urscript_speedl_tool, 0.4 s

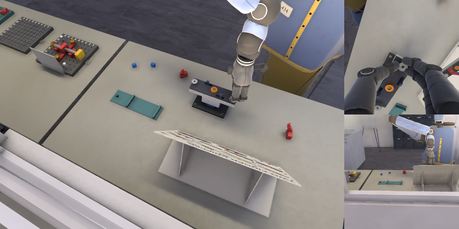R 206 777 564, -1 100 -1, -3 -1 -100, 9, tips 0 -17 175, 15 10 176, -15 19 178. Base. Camera 1746, -5 85 52, 100 6 0

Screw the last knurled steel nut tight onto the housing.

speedl(in_tool([-0.001, 0.001, 0.001, 0.00, 0.00, 0.00]), a=5)
rq_move(224)
set_thumb([0.000, -0.083, 0.037])
set_index([0.000, 0.048, 0.017])
set_middle([0.000, 0.079, 0.029])
set_base([0.000, 0.000, 0.000])
